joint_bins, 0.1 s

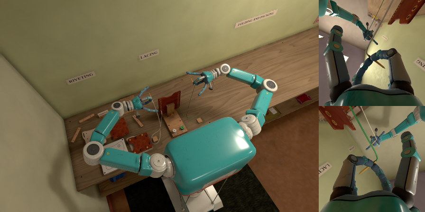R joints 55 72 -40 112 -25 44 101, 420 -134 386, 2 99 -13, -28 13 95, 0, tips 0 -6 112, 80 0 120, 0 6 112, -83 0 119. L joints 89 83 -87 111 12 45 67, 423 146 385, 0 -99 -13, 28 13 -95, 0, tips 0 6 111, 80 0 120, 0 -6 111, -79 0 120. Torso joints 520. Base. Camera -244 330 1379, 51 -17 -84, -40 -92 -5

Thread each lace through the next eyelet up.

119 124 122 128 127 125 126 1 128 128 128 128 128 128 128 128 128 128 128 128 116 122 126 127 130 125 122 1 128 128 128 128 128 128 128 128 128 128 128 128 128 128 128 128
